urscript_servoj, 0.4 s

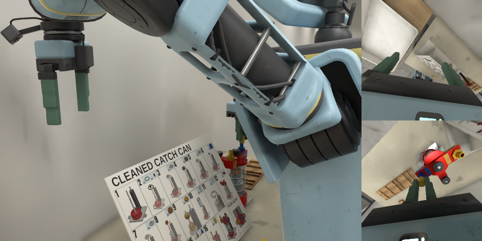R joints 93 68 -78 137 -85 96 -89, 292 -275 221, 0 0 -100, 37 93 0, 17. L joints -20 129 43 98 -55 93 -125, 402 356 411, 0 0 -100, 40 -92 0, 110. Torso joints 517. Base. Camera -50 755 515, 48 -85 -21, -87 -49 -2
servoj([1.6283, 1.1885, -1.3699, 2.3953, -1.4886, 1.6791, -1.5577]) # right
rq_move(216) # right
servoj([-0.3523, 2.2525, 0.7442, 1.7098, -0.9664, 1.6152, -2.1750]) # left
rq_move(0) # left
set_torso([0.517])
set_base([0.000, 0.000, 0.0000])

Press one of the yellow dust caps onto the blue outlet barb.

servoj([1.6155, 1.1891, -1.3765, 2.3973, -1.5062, 1.6690, -1.5585]) # right
rq_move(232) # right
set_base([0.000, 0.000, 0.0001])
